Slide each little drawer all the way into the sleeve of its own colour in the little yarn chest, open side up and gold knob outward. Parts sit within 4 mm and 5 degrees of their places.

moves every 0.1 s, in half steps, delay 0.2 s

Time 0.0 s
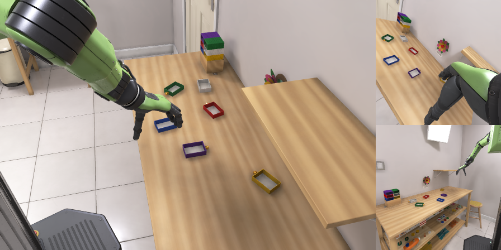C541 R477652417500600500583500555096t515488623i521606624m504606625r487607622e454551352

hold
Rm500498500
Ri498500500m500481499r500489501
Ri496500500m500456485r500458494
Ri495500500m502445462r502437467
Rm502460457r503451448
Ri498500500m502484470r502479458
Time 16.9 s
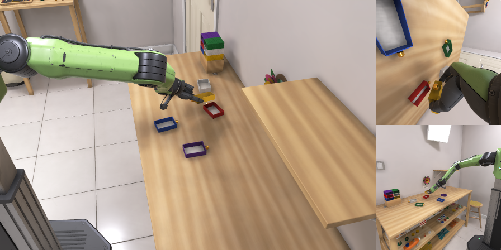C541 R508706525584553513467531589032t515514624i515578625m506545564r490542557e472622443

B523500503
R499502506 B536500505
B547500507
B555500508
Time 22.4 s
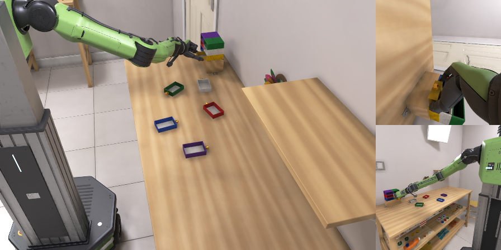C541 R513707617582554519478500597036t515512625i515580625m506545564r490542557e457651521

Ri500503500m500499507r500499505
R496498500t500497500i500505500m500499507r500499506
R477498496496500502500t500494500i500506500m500500506r500499505
R458496489495500504500
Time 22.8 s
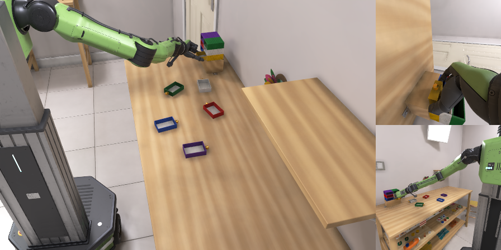C541 R513707617582554519478500597041t515508625i515585626m506544569r490541562e457651521

R457496475493500505500
R468498460490502506500m500500501
R477500452488506505500
R482500455489508503500
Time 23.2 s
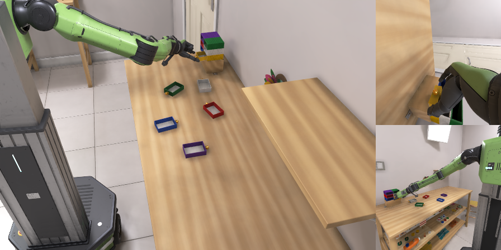C541 R506706613580557516478504597049t515503625i515590626m506544574r490540566e461643517

R495498465492506502500
R511498477495504501500
R528498488498502499500
R539498500503498499500
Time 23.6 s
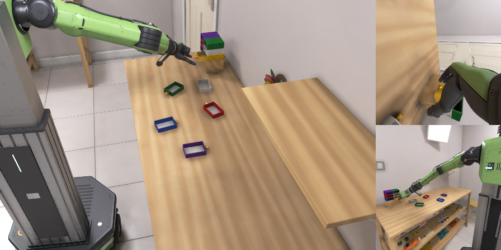C541 R504706605580560509482510598049t514503625i515590626m506543574r490540566e464632517

R544498507504496500500
R543500509505496499500
R535502507505496499500
R527502504505496499500
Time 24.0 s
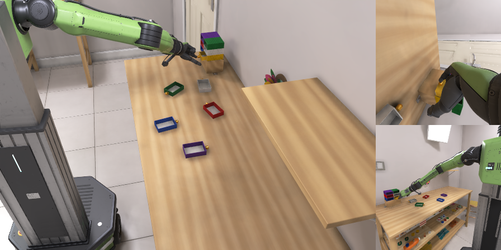C541 R512706605580559511481508598050t514503625i515591625m506543574r490540566e463635517

R516500505
R506500501
R500500500
hold
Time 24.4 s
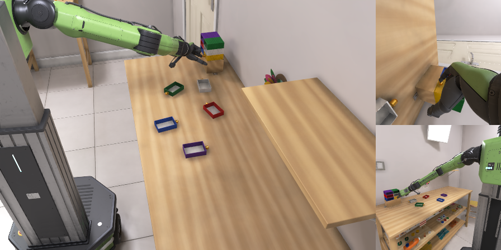C541 R517706606580558514479505598050t514503625i515592625m506543574r490540566e462638517

R496500500
R479498497497502501500i501498500
R460494493495508501500i500499500
R456494488500524504500
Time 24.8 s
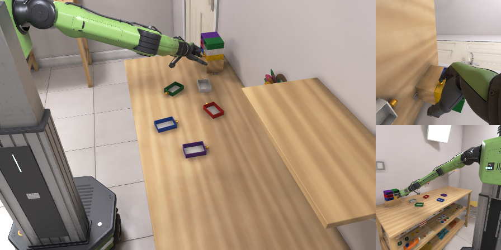C541 R515706606580559513479506598049t514503625i515590625m506543574r490540566e463637517

R463494483510542506500i500501500
R470494476515554506500
R472492468518558506500
R474492462518560506500
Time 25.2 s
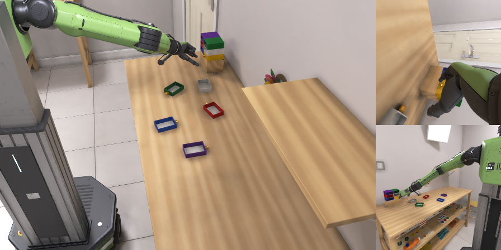C541 R507705602579562495506501600049t514503625i515591625m506543574r490540566e463637516

R476490458518562506500
R477490456517562503500
R480490456517562503500
R482490455515560502500
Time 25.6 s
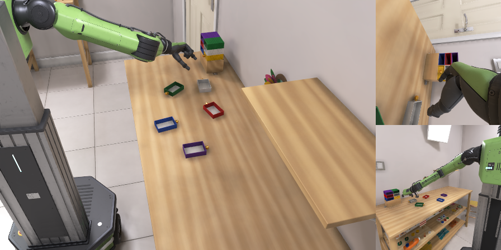C541 R501703592568567470549489587049t515503625i515591625m506543574r490540566e460645516

R485492459512558503500
R489494468509546501500
R493496477506534501500
R496498486503518499500
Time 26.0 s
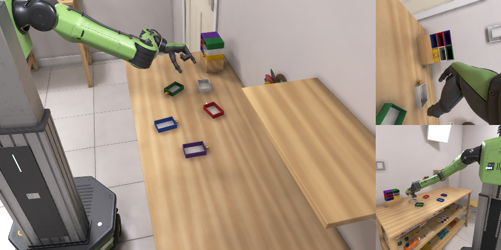C541 R497702584551572453579483559049t515503625i515591625m506543574r490540566e456652519

R499498495500506500500
hold
hold
hold
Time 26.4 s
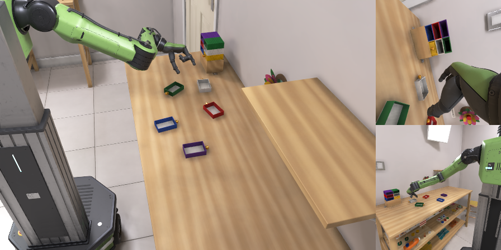C541 R496702582547573450584482552049t515503625i515591625m506543574r490540566e455654520

hold
hold
R502500501
hold
R500500500
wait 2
B501500498
B503500490
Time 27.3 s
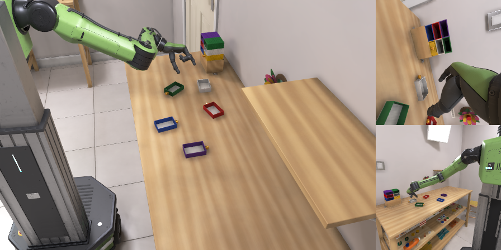C541 R497702582547573450584482552049t515503625i515591625m506543574r490540566e455654520

B507500478
R501500498 B512500466
B516499455
B519499446
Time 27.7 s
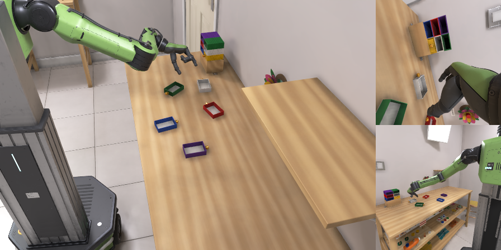C541 R500702577545573448586482549049t515503625i515591625m506543574r490540566e456654516

B521499438
R501500498 B524499432
R501500498500502500500 B526498426
B527498422
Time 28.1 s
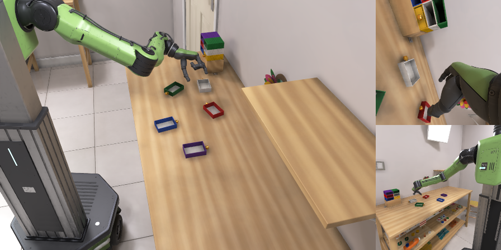C541 R512702558535573441592482534049t515503625i515591625m506543574r490540566e459653504

B527498421
B528498422
B527498423
B526498426
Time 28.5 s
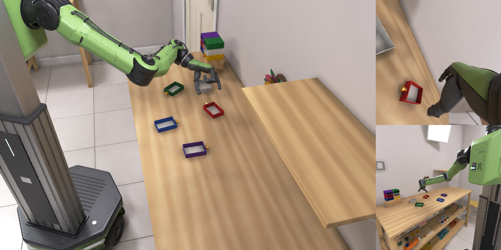C541 R523702528520573435598482510049t515503625i515591625m506543574r490540566e459654489

B524498431
B522498438
B518499447
B515499457
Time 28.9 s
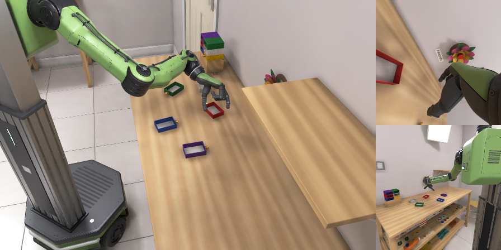C541 R527702502507573432598482491049t515503625i515591625m506543574r490540566e457654478

R499498502 B512499467
B508499476
R499498502500498500500 B504499488
R499498502
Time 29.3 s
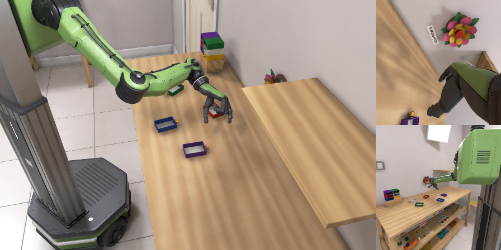C541 R527702482497573432596482477049t515503625i515591625m506543574r490540566e453654468

hold
hold
hold
R500506496502514501500 B500500500
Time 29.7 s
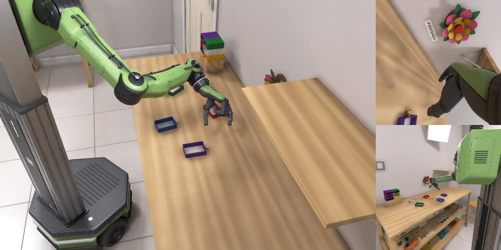C541 R526702481497573432596482477049t515503625i515591625m506543574r490540566e453654468

R500510488506528501500
R498516483510542503500
R496520479509552505500
R494522478510558506500
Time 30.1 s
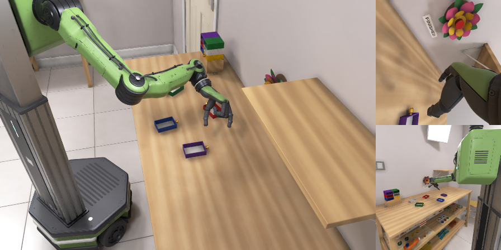C541 R526704480487575435592484464049t515503625i515591625m506543574r490540566e455657473

R493522477510560506500
R490520478511560504500
R487520479510558503500
R484520479510558503500
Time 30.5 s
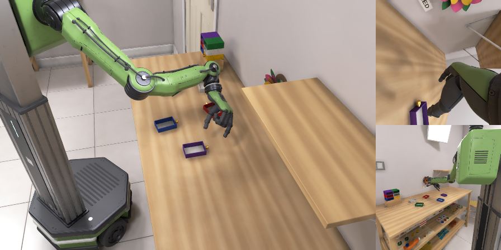C541 R524709476459578453568492427049t515503625i515591625m506543574r490540566e461660487

R482516480510554503500
R483512485508544502500
R484510491506530501500
R491506495503514499500
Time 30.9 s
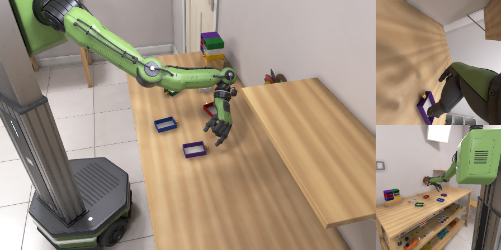C541 R520713473443580480533500406049t515503625i515591625m506543574r490540566e468654498

R497502498500504500500
hold
hold
R488516497497502501500
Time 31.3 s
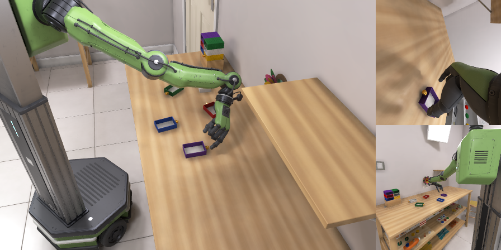C541 R518714472441580487524502403049t515503625i515591625m506543574r490540566e469652500

R475534495496502502500
R472542493495502504500
R476536493498500503500t501503500i500496500
R480528495498500503500i500495500
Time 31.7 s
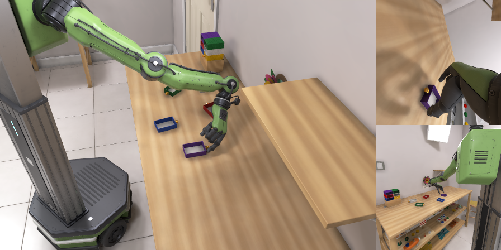C541 R514719471440579486522500403049t515503625i515591625m506543574r490540566e468655500

R485520498t501503500i500495500
R491510499t500503500i500497500
R498502499500500500500t500503500
R500500500t500499500
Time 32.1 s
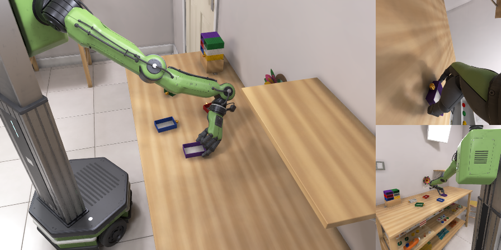C541 R511724471438577485522499403043t515506625i515585625m506543574r490540566e467657501

Rt500504500i500494500m500500499r500500499
Rt500502500i500497500m500500501r500500501
Rt500510500i500490500m500500501r500500501
Rt500510500i500495500
Rt500505500i500499500
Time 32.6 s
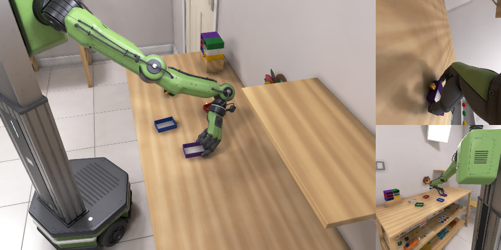C541 R511724470438577485522499403038t515509625i515581625m506543574r490540566e467657501

Rt500501499i500496499m500500499r500500499
Rt500503499i500491499m500500497r500500497
Ri501491499
Rt500508500i501492500m500500497r500500497
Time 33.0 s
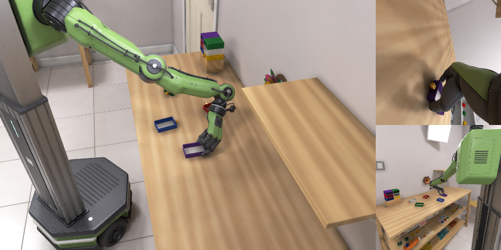C541 R511724470438577485522500403034t515512624i515579625m506544574r490540566e467657501

Rt501509500m500500497r500500497
Ri500493499m500500497
Rm500500497r500500497
hold
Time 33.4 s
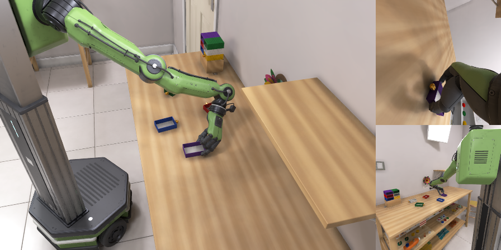C541 R511724470438577485522500403033t515512624i515577626m506544570r490540562e467657501

R500488500499500502500t500508499m500500497r500501498
R502470501498502503500
R505464503494494503500
R509470505492476502500m500501498r500501499
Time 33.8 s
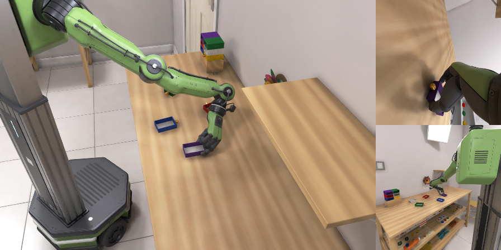C541 R511722471438577485522499402032t515512624i515576625m506544567r490541559e467656500

R510476511491460499500
R511474518490450497500
R507468523491444492500
R507460527490440489500
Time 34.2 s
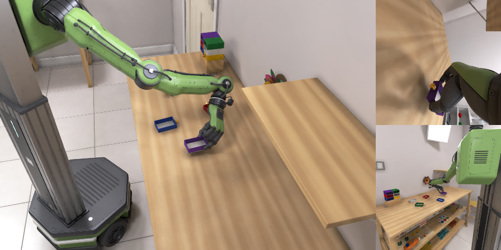C541 R514716472442575468541493409033t515513624i515576625m506545564r490542558e460661490

R507454532493438489500
R505452535493436489500
R504452537494436487500
R503450539492436486500
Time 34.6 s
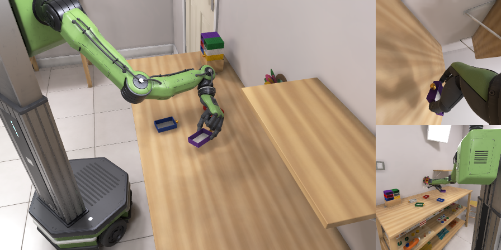C541 R516707476469575442576483437033t515513624i515576625m506545564r490542558e453660474

R501448542491436488500
R501450547490438489500
R502452552489438491500
R503454558488440493500
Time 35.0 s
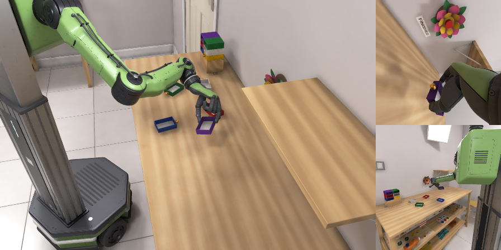C541 R518696484507572431594472481033t515513624i515576625m506545564r490542558e453644461

R506458566486442496500t499507499i501492499
R507464576485444498500
R510472589485446503500
R512480602485446505500
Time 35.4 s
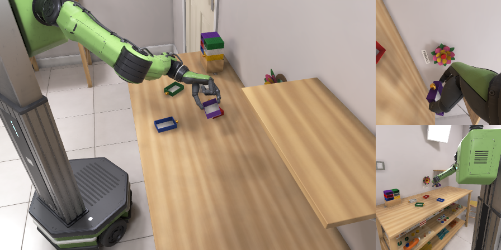C541 R520686497540564435591469526033t515512624i515576625m506545564r490542558e464617463

R513484609487448511500
R510490614489448515500
R510492614492446518500
R507490615492444521500
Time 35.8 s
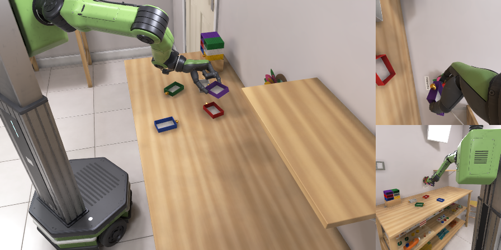C541 R523682516559561447577476559033t514512624i515576625m506545564r490542558e473603477

R506486617493442524500
R503482613493442524500
R501478598494448522500
R500478572495458516500
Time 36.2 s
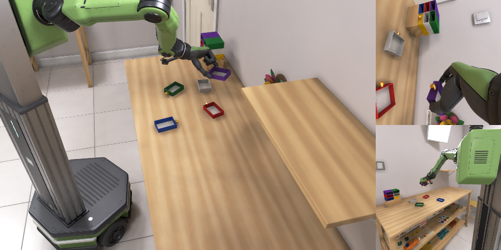C541 R525681541567568469550491586033t514512624i515576625m506545564r490542558e476592489

R500482544498472511500
R500490516500488504500
R501496503
hold
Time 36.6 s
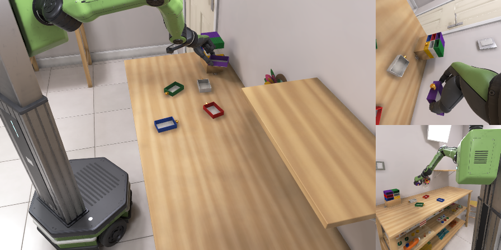C541 R525678558564575486521500598033t514512624i515576625m506545564r490542558e475584496

Rt501508500i501493499
hold
hold
B500500507
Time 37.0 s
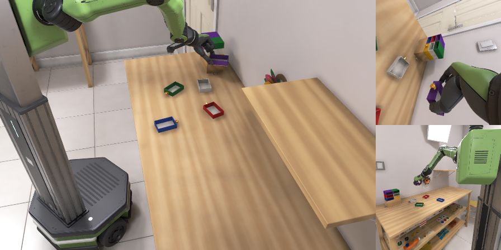C541 R525678558564575487521499598033t514512624i515576625m506545564r490542558e475584496

B500500521
R498500503 B500500538
R499500506 B500500552
B500500562
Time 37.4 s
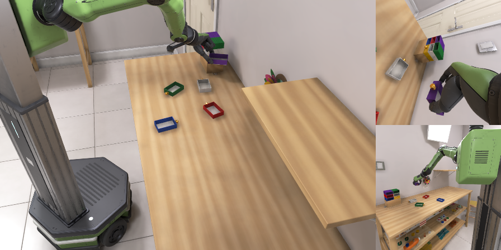C541 R524678565565575489517499598033t515512624i515576625m506545564r490542558e477584503

R498500503500498500500 B500500569
B500500571
R500498500500500500500 B500500570
B500500565
